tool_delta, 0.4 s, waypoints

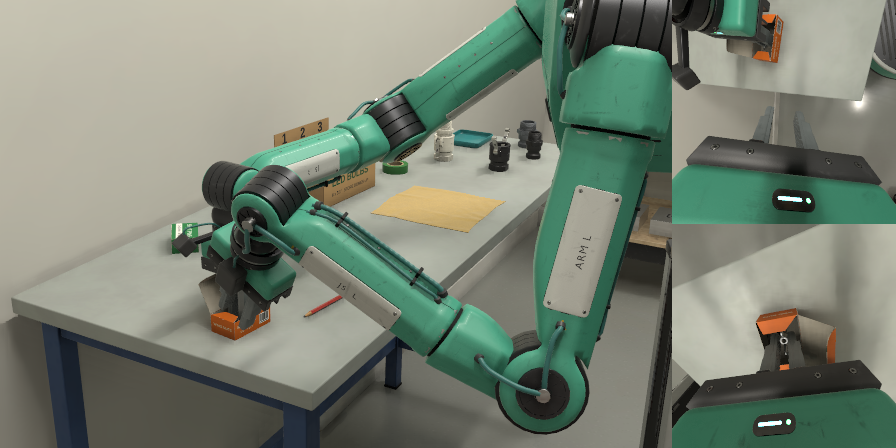R -146 613 1226, 1 100 -1, -78 1 62, 12. L -131 522 1064, -26 87 42, 70 47 -54, 30. Base. Camera 631, 0 35 94, 100 0 0

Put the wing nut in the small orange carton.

R501500502500500500489 L500500500500500500500 B500500500
